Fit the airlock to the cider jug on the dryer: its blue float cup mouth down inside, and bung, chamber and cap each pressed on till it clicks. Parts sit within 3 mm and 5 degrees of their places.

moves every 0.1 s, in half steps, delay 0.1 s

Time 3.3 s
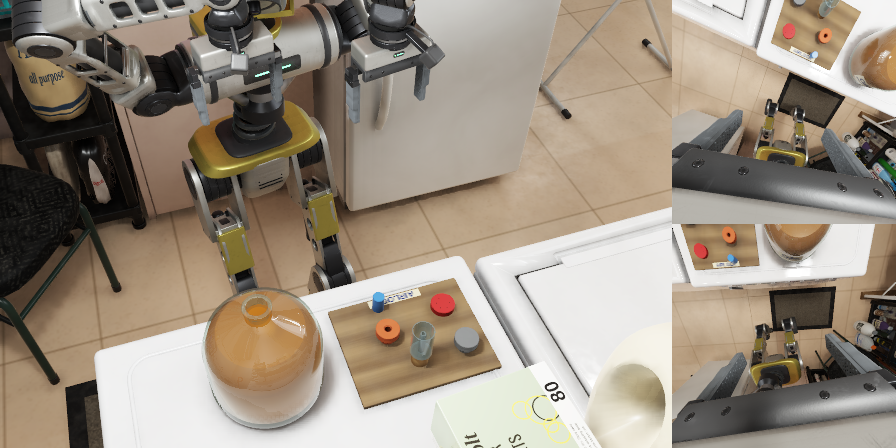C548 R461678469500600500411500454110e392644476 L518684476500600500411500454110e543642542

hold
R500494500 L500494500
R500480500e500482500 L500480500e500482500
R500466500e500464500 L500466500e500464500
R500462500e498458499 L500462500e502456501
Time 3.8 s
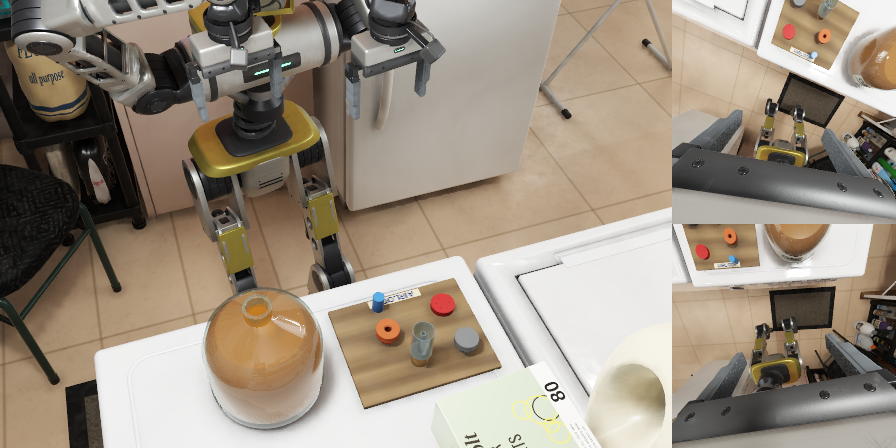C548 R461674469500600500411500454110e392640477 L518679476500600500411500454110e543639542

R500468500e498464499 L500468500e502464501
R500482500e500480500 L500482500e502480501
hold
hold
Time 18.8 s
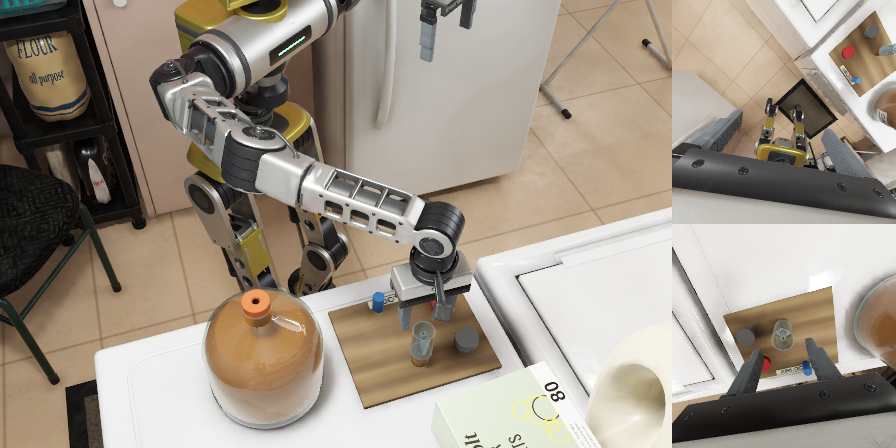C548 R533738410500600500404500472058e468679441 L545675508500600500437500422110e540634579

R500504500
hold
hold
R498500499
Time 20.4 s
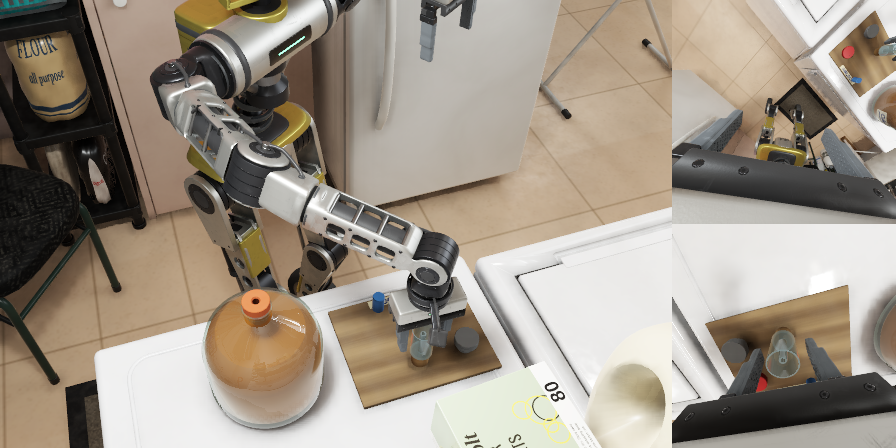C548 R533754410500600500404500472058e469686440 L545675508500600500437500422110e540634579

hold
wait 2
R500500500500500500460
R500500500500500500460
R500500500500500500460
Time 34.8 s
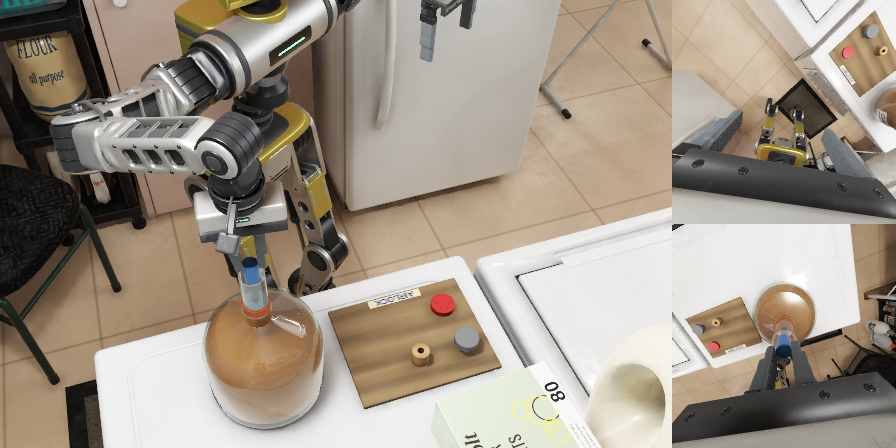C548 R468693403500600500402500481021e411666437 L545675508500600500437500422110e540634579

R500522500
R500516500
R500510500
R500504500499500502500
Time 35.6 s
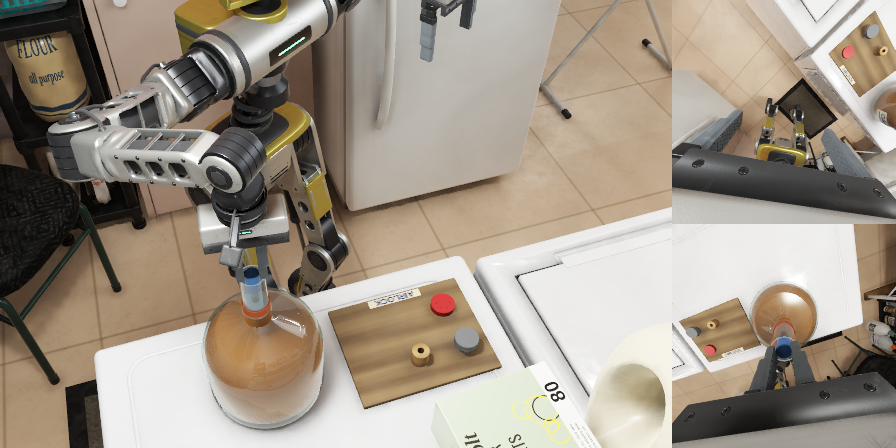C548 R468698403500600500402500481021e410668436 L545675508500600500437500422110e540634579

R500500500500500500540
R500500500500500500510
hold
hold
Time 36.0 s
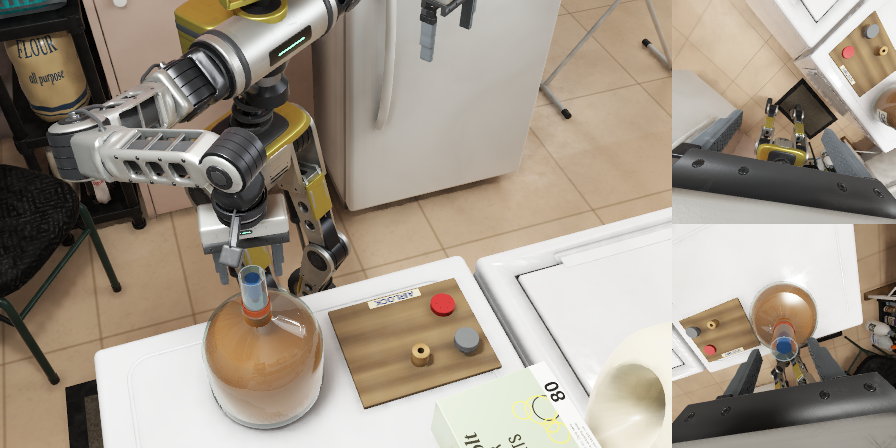C548 R468698403500600500402500481064e410668436 L545675508500600500437500422110e540634579

R502488501
R504470502
R520460508
R546462520
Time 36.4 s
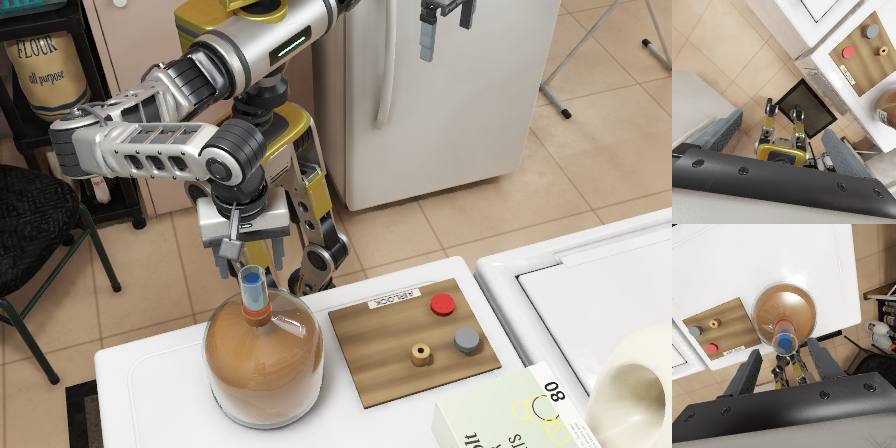C548 R469694403500600500402500481064e411667437 L545675508500600500437500422110e540634579

R569482532e547468505
R584510537e551476502
R590532540e553488498
R588544539e553496498
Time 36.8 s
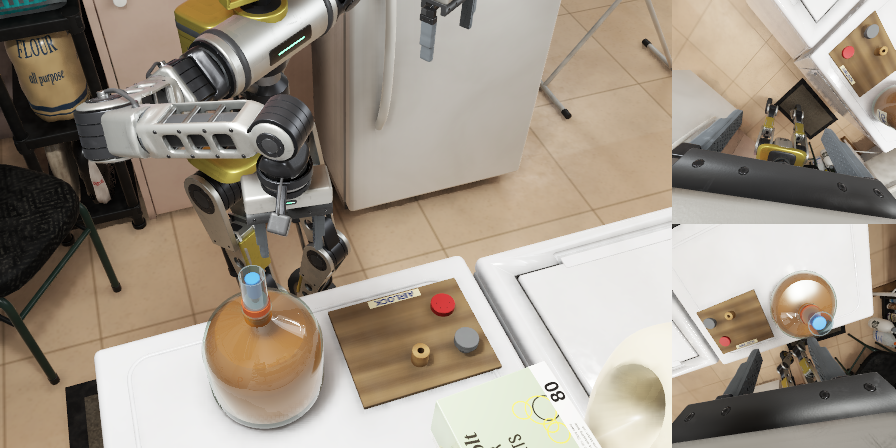C548 R487693411499600500402499481064e424660437 L545675508500600500437500422110e540634579

R584550537
R582554537
R580558537
R578562536
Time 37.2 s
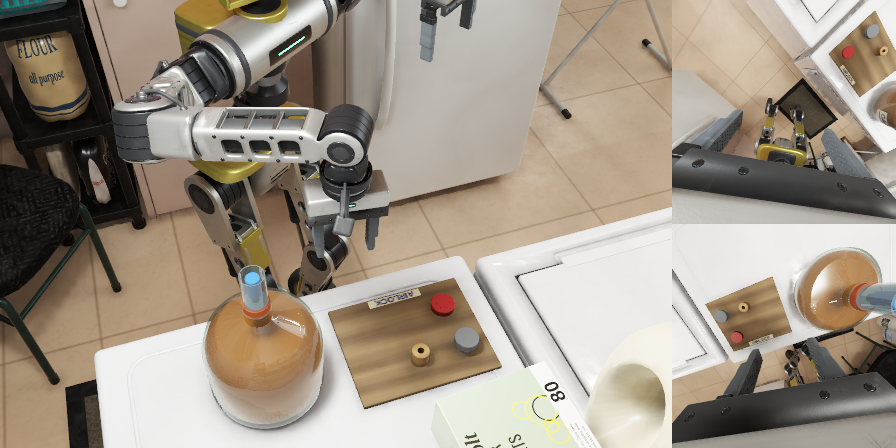C548 R505705419499600500402499481064e437661437 L545675508500600500437500422110e540634579

R577564534
R575566533
R572568531e563518508
R570570530e564522511
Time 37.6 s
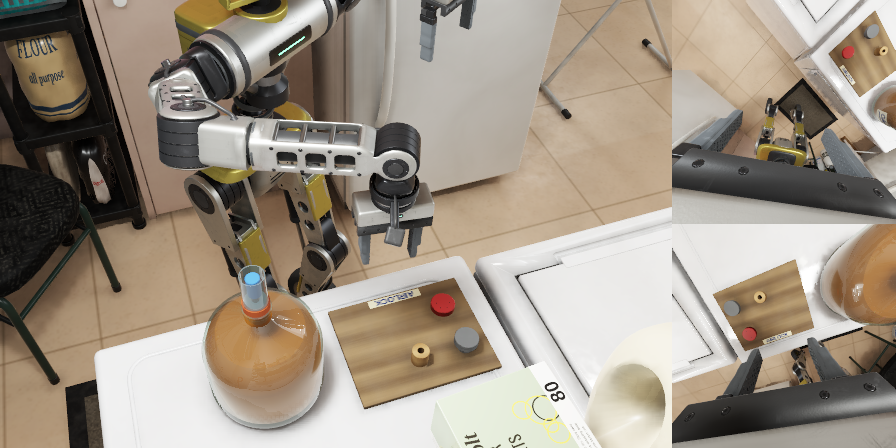C548 R520718426499600500402499481064e447664437 L545675508500600500437500422110e540634579

R567574531e563528513
R566578530e564534516
R562580528e561540516
R559582526e560546518
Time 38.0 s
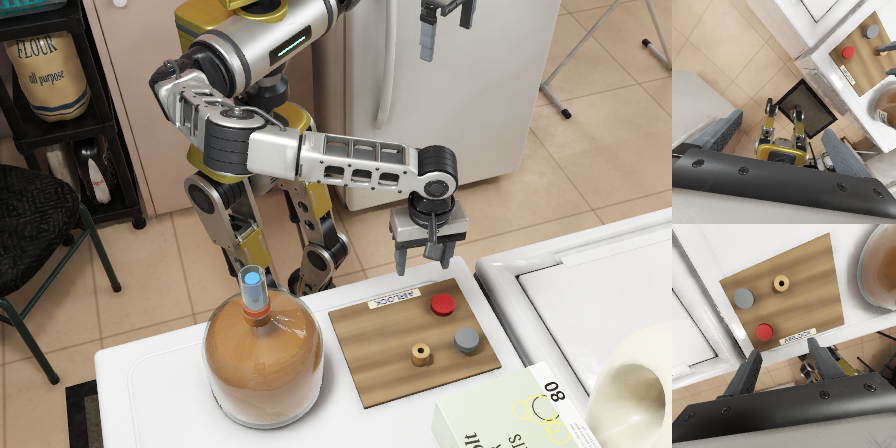C548 R536737433499600500402499481064e465673441 L545675508500600500437500422110e540634579

R550580522e553546519
R537574515e536540517
R522562509
R511546506
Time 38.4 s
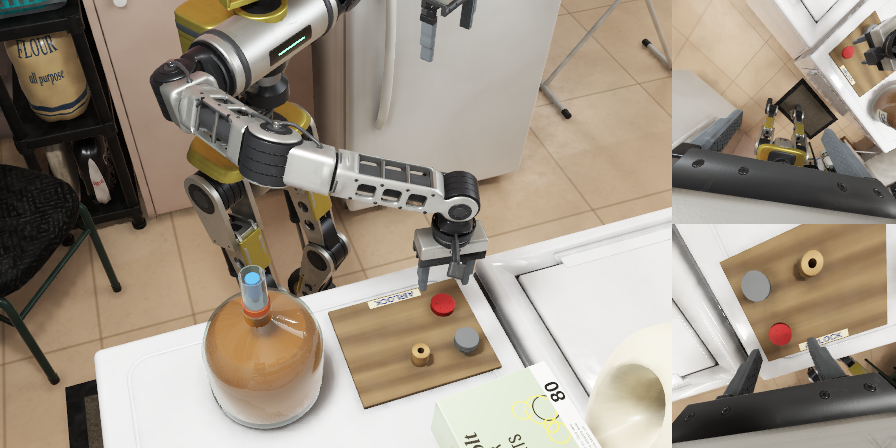C548 R544751437499600500402499481064e474680445 L545675508500600500437500422110e540634579

R506530501
R504518502
R502510501
hold
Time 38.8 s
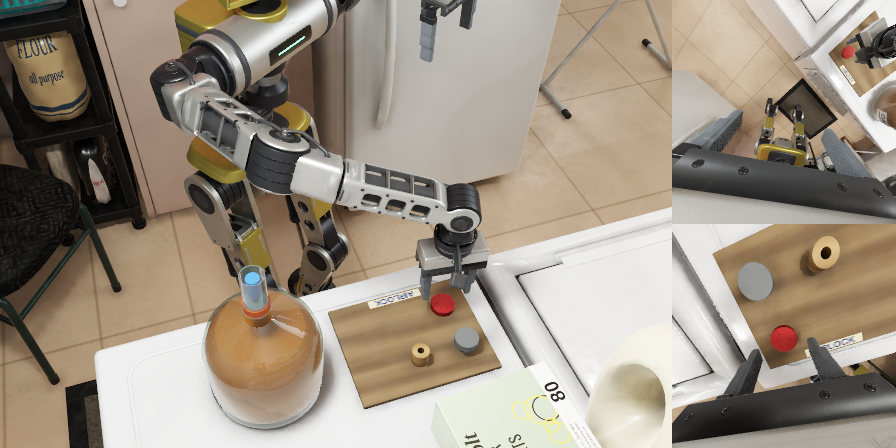C548 R546758438500600500402499481064e476685446 L545675508500600500437500422110e540634579

hold
R498500499
hold
hold
hold
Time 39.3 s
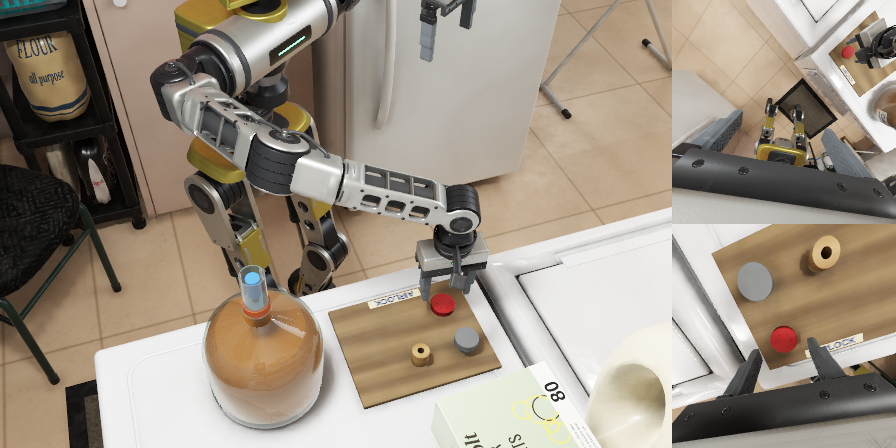C548 R545758438500600500402500481064e476685445 L545675508500600500437500422110e540634579

R500508500
R500520500
R500530500
R500534500
R500530500
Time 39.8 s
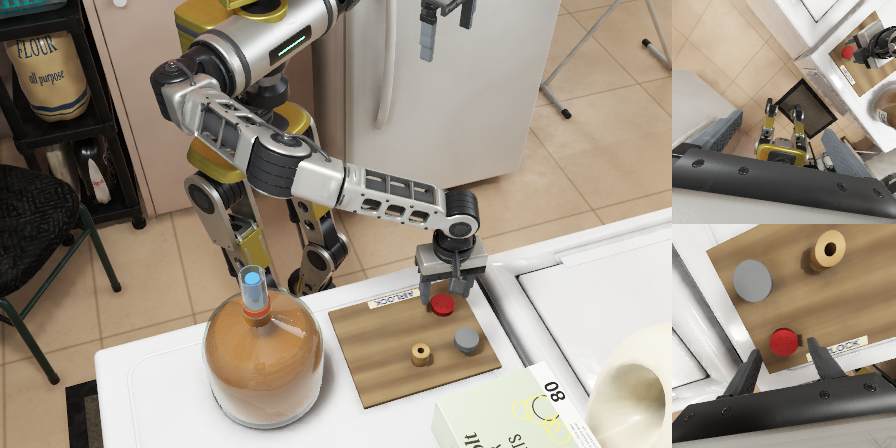C548 R545762438500600500402500481064e477688446 L545675508500600500437500422110e540634579

R499524502
R499518502
R500510500501500498500
R500504500
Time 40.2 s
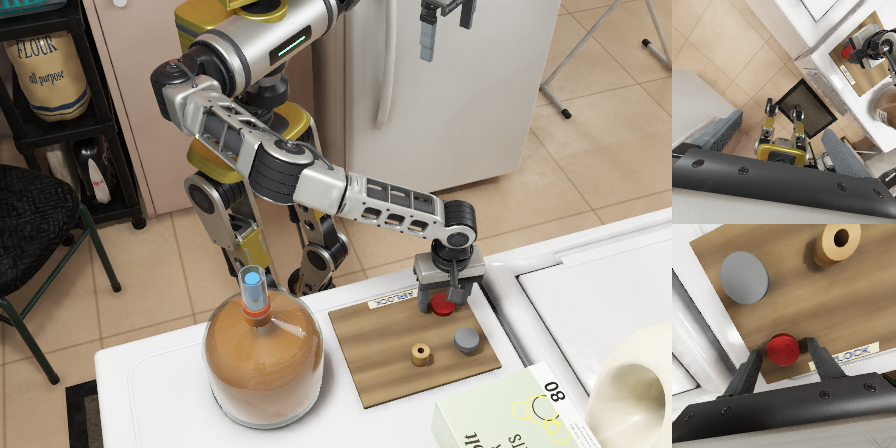C548 R545767438500600500402500481064e477690446 L545675508500600500437500422110e540634579

hold
hold
hold
R500500500500500500460
R500500500500500500460
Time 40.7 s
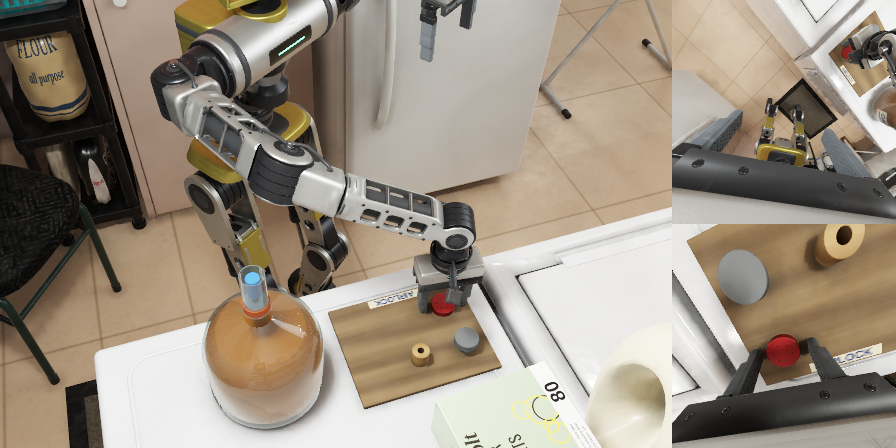C548 R545767438500600500402500481064e477690445 L545675508500600500437500422110e540634579

R500500500500500500460
R500500500500500500490
R500488500500500500490
R500470500500500500490
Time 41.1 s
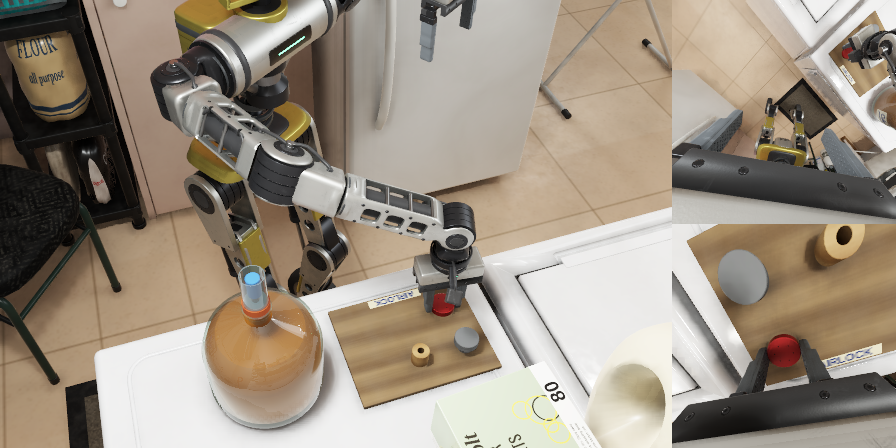C548 R545767438500600500402500481043e477690445 L545675508500600500437500422110e540634579

R495446497
R486424493
R474412489
R464406483e458442485
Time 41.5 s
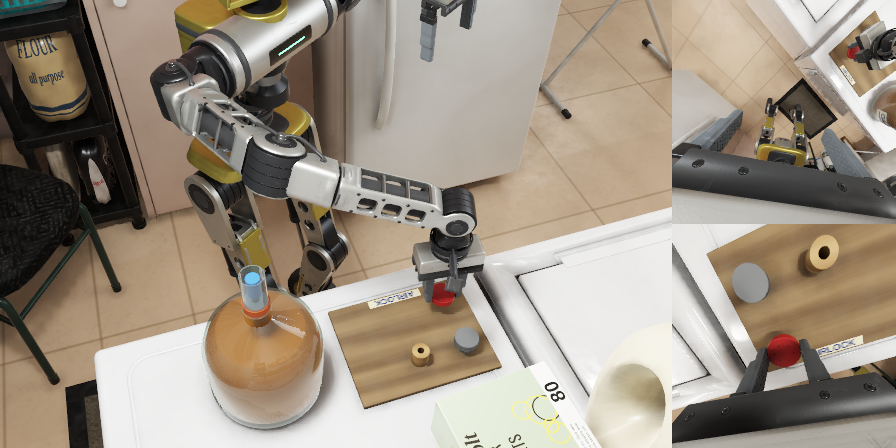C548 R544757437501600500402501481043e474684444 L545675508500600500437500422110e540634579

R455406479e449444485
R445410476e443450484
R440416473e436456484
R434420470
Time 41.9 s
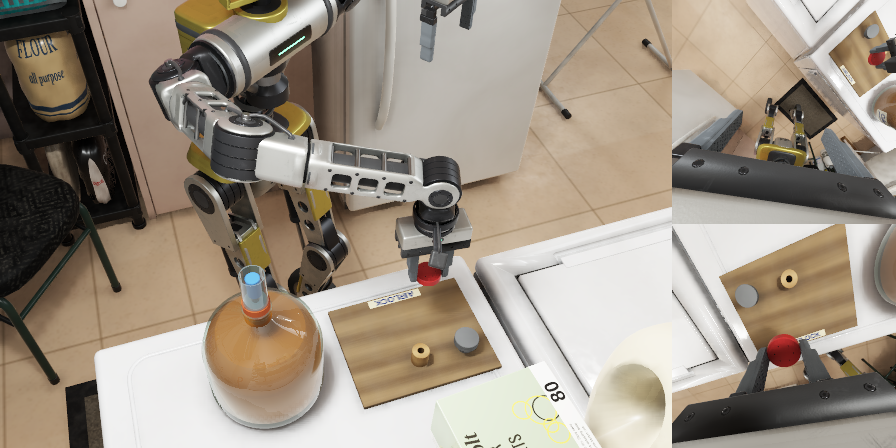C548 R532734432501600500402501481043e459669439 L545675508500600500437500422110e540634579

R430424470
R428426469
R427428466
R424432464
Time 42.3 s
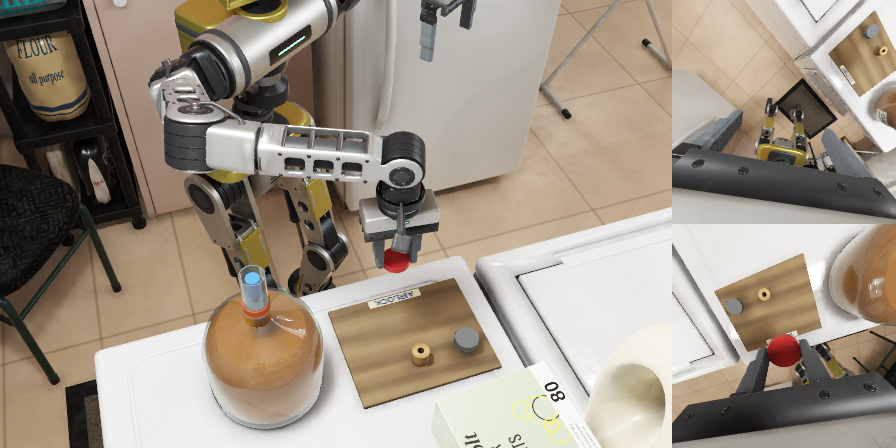C548 R517717425501600500402501481043e444664437 L545675508500600500437500422110e541634579

R422436464
R420438463e438486501
R418442463e439488504
R416444463e444494504
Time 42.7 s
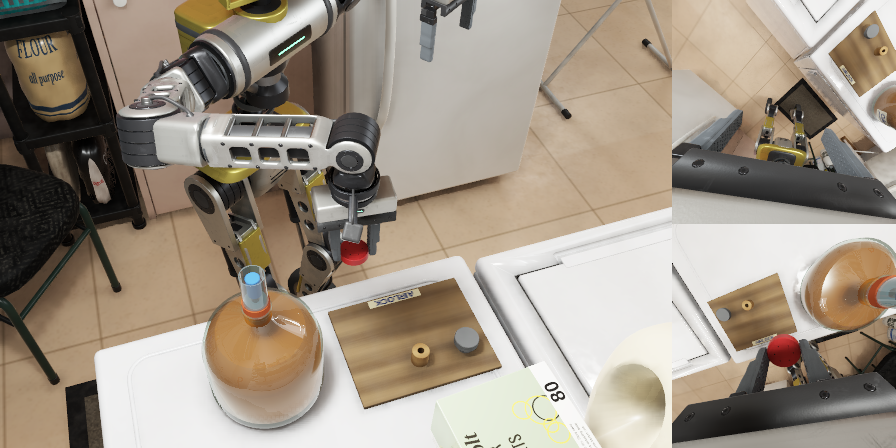C548 R500703417501600500402501481043e429661436 L545675508500600500437500422110e541634579

R414446462e448498504
R413450459e451500503
R417460461
R427470466
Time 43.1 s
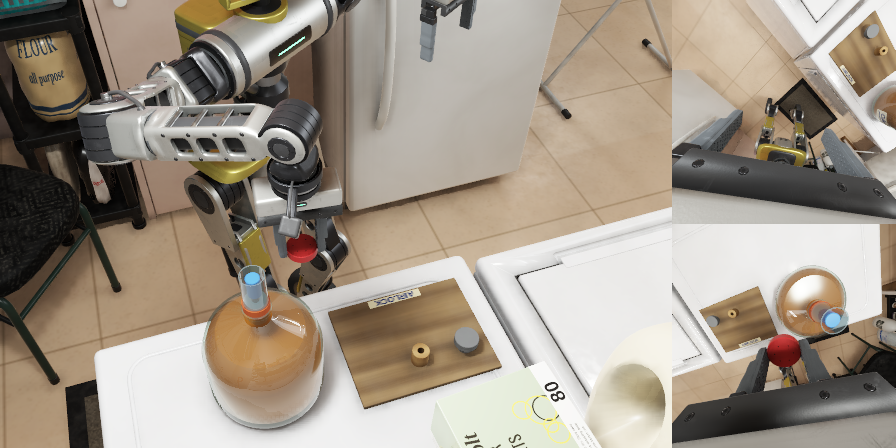C548 R481692408501600500402501481043e418662437 L545675508500600500437500422110e540634579

R441482474
R458494480
R473504488
R485508494
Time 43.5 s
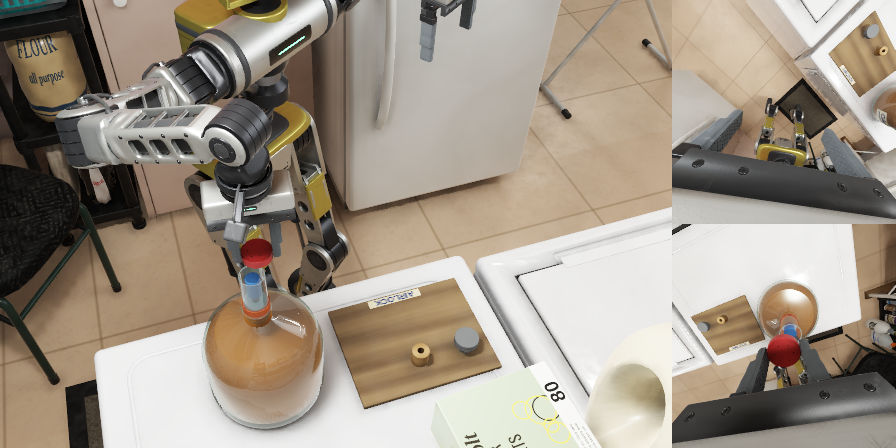C548 R469689403501600500402501481043e413664437 L545675508500600500437500422110e541634579

R495506497
hold
hold
R502502501
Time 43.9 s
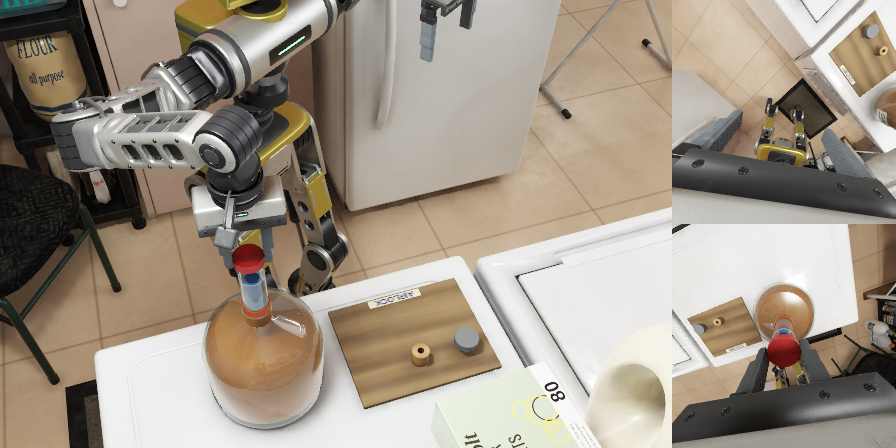C548 R468690403500600500402500481043e412664437 L545675508500600500437500422110e541634579

hold
R500500500
hold
R500504500500500500504
R500512500
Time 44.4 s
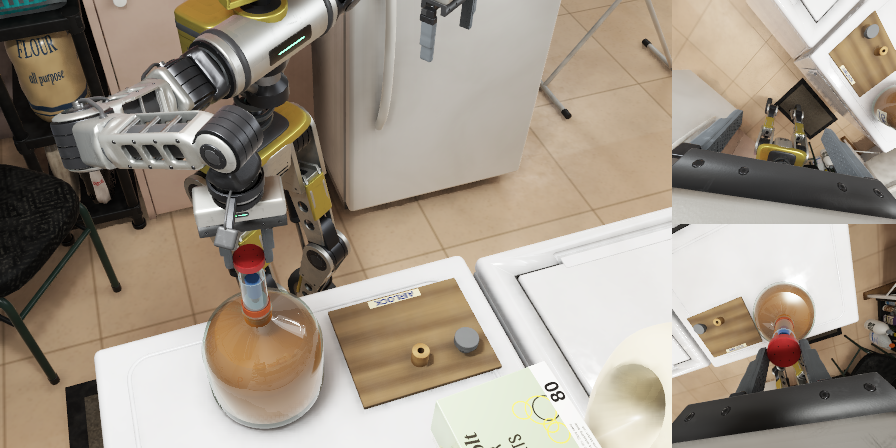C548 R468690403500600500402500481043e412664437 L545675508500600500437500422110e541634579

R500520500
R500526500
R500526500
R500520500
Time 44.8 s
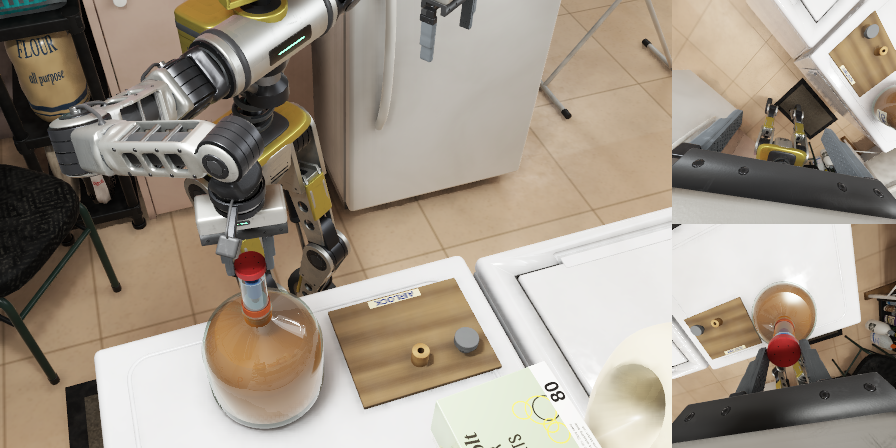C548 R468695403500600500402500481043e410667436 L545675508500600500437500422110e541634579

R500516500
R500514500
R500516500
R500520500502500501500
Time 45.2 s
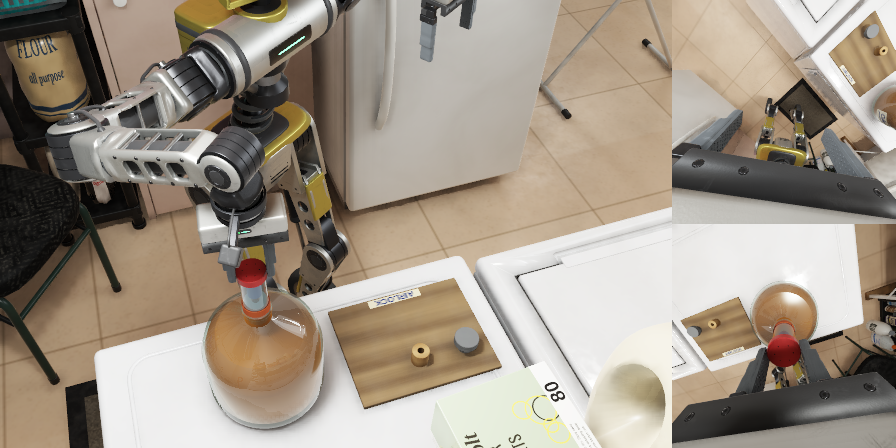C548 R468698403500600500402500481043e409669436 L545675508500600500437500422110e541634579

R499518497
R499514497
R498514499502500501500
hold
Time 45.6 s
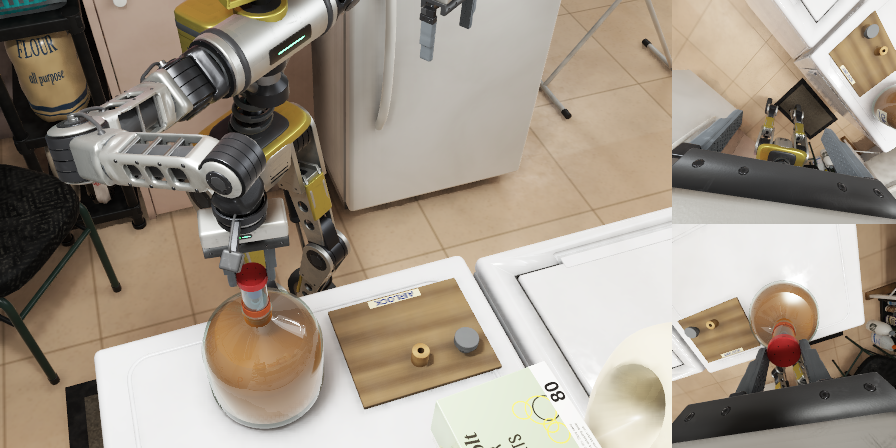C548 R468700402500600500402500481043e409669436 L545675509500600500437500422110e540634579

hold
R498510499502500501527
R498504499
R500502500500500500500
R502494501
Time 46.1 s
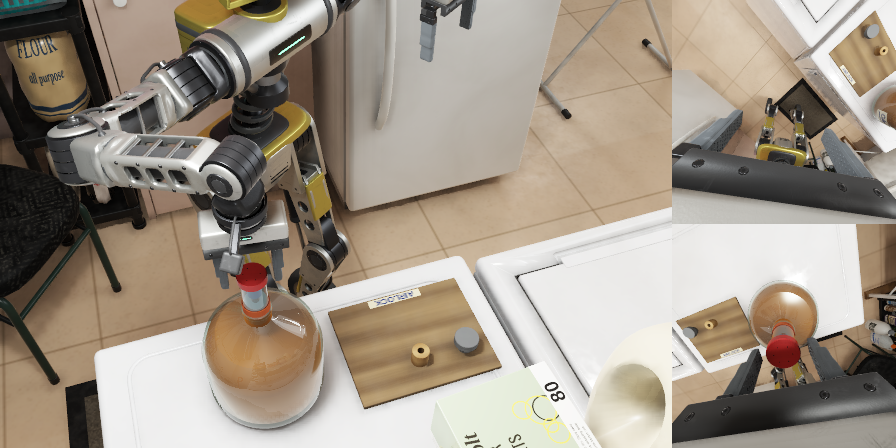C548 R468701402499600501402500481070e409670436 L545675508500600500437500422110e541634579

R500490500
R500488500e502488505
R500476500
R500460504
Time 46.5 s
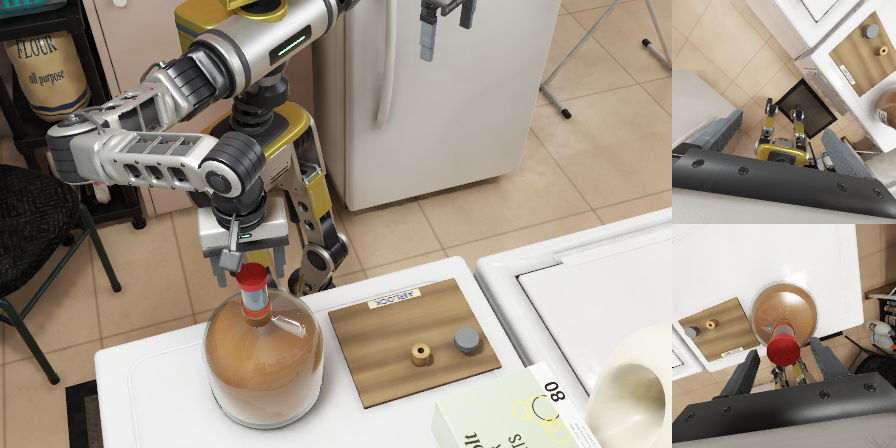C548 R468698402500600501402500481070e410667437 L545675508500600500437500422110e540634579

R497448523
R492446545
R489464573e471492512
R484488591e459498514
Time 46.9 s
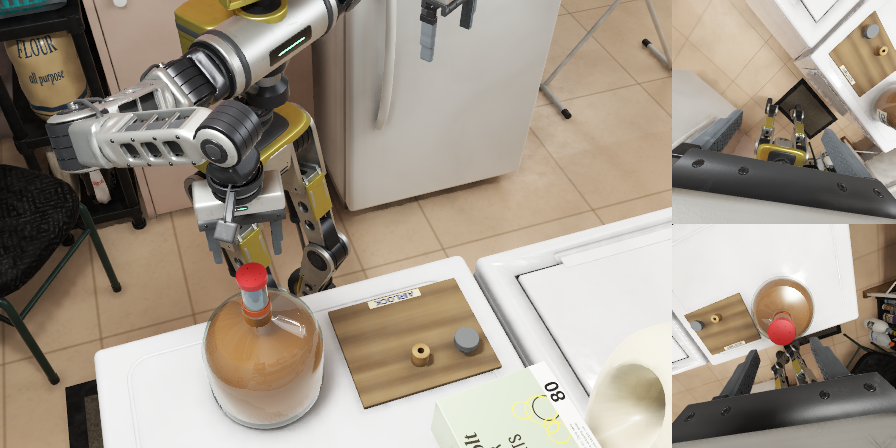C548 R467689407500600501402500481070e410665438 L545675508500600500437500422110e540634579

R483500588e460502515
R487502577e469504511
R491502556e480502508
R493502539
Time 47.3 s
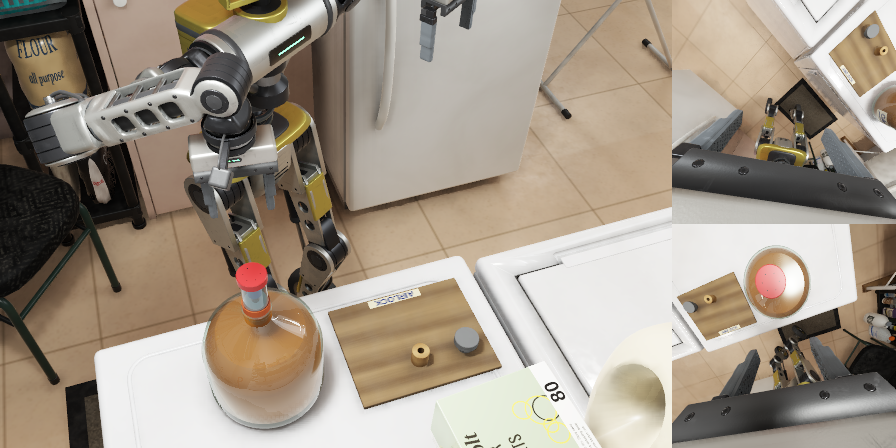C548 R464687427500600500402500481070e400665441 L545675508500600500437500422110e540634579

R496500525
R498500512
R499500506
hold
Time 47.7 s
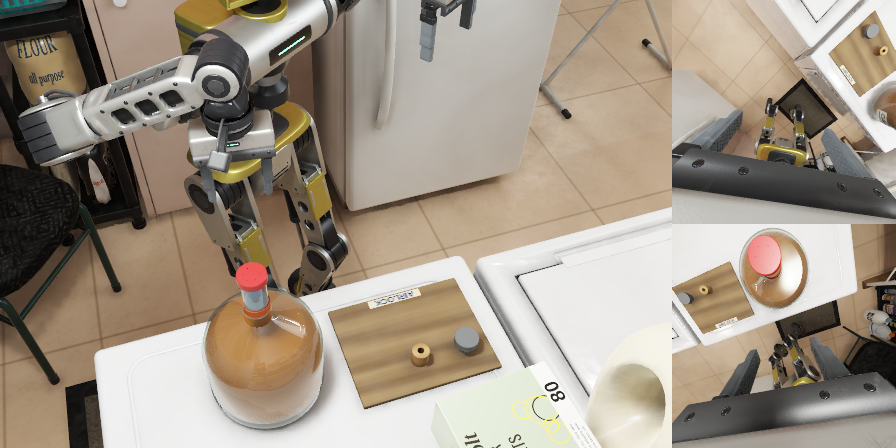C548 R463687432500600500402500481070e399665441 L545675508500600500437500422110e540634579

hold
hold
hold
hold
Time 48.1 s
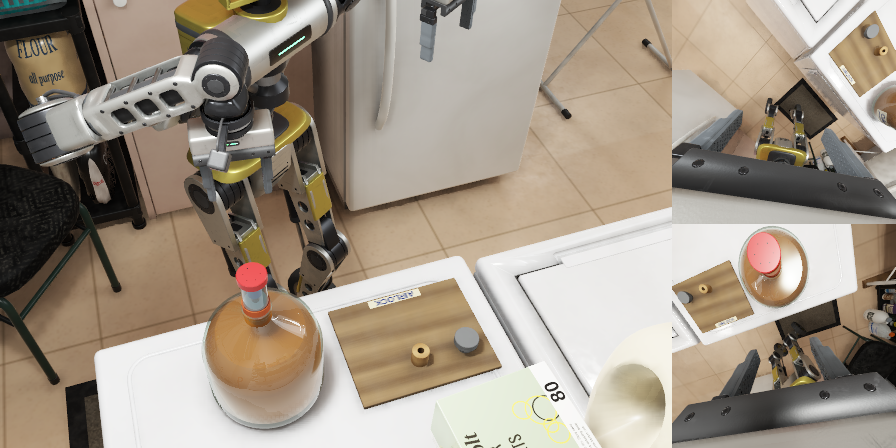C548 R463687432500600501402500481070e399665441 L545675508500600500437500422110e540634579

hold
hold
hold
hold
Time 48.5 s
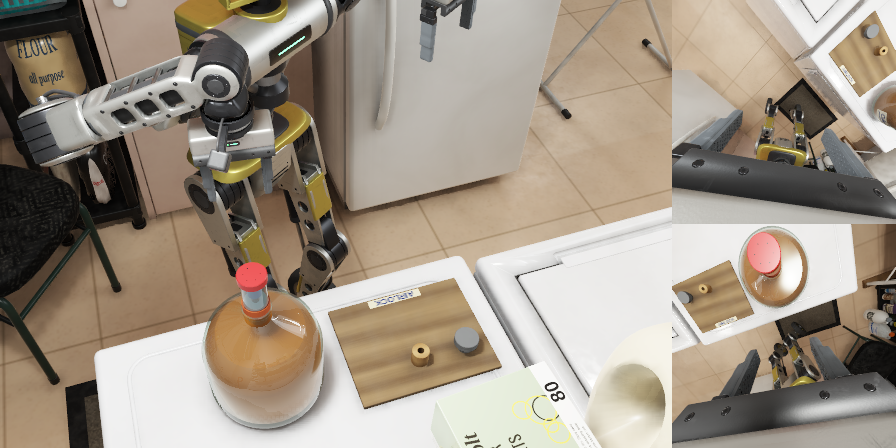C548 R463687432500600501402500481070e400665441 L545675508500600500437500422110e540634579

done
